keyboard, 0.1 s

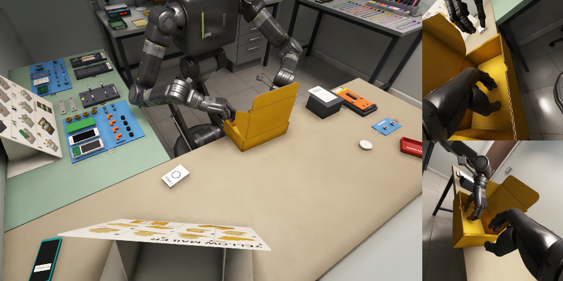R 55 608 691, 41 91 -3, 91 -41 -3, 32, tips 15 23 124, 24 70 125, 6 70 125, -10 40 66, -21 39 59. L 213 706 763, 0 100 0, 68 0 73, 34, tips 15 -23 124, 24 -71 126, 6 -72 125, -10 -40 66, -21 -39 60. Base. Camera 1524, 0 73 69, 100 1 0

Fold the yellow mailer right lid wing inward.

R> d5 f2 w3 q4 j3 x1 L> d3 r15 e1 z4
